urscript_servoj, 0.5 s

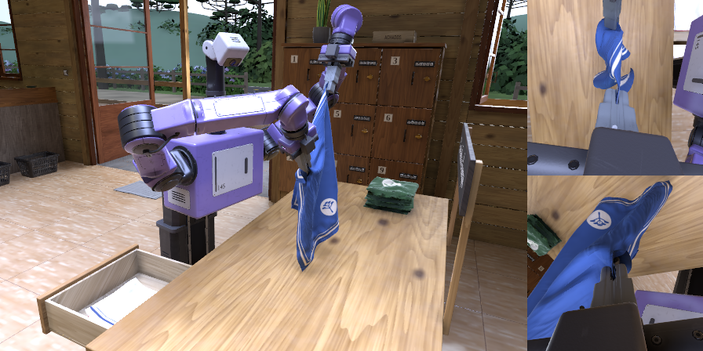R joints 135 41 71 102 -7 -83 94, 423 -32 1151, -10 56 -82, -30 -80 -52, 4. L joints 138 32 99 69 20 -151 35, 400 120 1351, 0 -38 -93, -100 -1 0, 2. Torso joints 694. Base. Camera 935 -878 1414, -58 76 -29, 79 62 2
servoj([2.3637, 0.7152, 1.2449, 1.7789, -0.1151, -1.4572, 1.6349]) # right
rq_move(244) # right
servoj([2.4004, 0.5568, 1.7262, 1.2090, 0.3513, -2.6288, 0.6065]) # left
rq_move(250) # left
set_torso([0.694])
set_base([0.000, 0.000, 0.0000])

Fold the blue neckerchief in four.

servoj([2.3624, 0.7156, 1.2436, 1.7806, -0.1172, -1.4548, 1.6333]) # right
rq_move(190) # right
servoj([2.4015, 0.5566, 1.7256, 1.2062, 0.3546, -2.6299, 0.6061]) # left
rq_move(255) # left
set_base([0.000, 0.000, -0.0004])
